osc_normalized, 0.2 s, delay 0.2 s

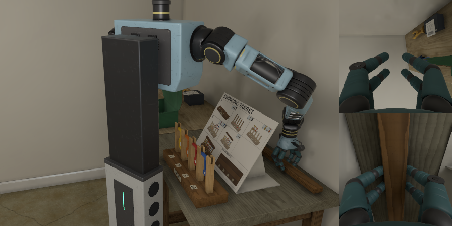R 405 -380 23, 0 0 -100, -85 53 0, 33, tips 19 -26 130, 19 24 131, -19 24 131, -19 -25 131. L 572 376 484, 79 50 -35, -28 -21 -94, 23, tips 18 20 131, 19 -20 131, -19 -20 131, -19 20 131. Base. Camera -801 -787 669, 71 62 -33, 66 -75 0

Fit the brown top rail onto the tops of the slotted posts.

[-0.070, 0.017, 0.283, 0.023, -0.016, 0.053, 0.68, 0.000, 0.000, 0.000, 0.000, 0.000, 0.000, 0.000, 0.000, 0.000, 0.000, 0.000, 0.000, 0.000, 0.000, 0.000, 0.000, 0.000, 0.000, 0.58, 0.000, 0.000, 0.000, 0.000, 0.000, 0.000, 0.000, 0.000, 0.000, 0.000, 0.000, 0.000, 0.000, 0.000, 0.000]
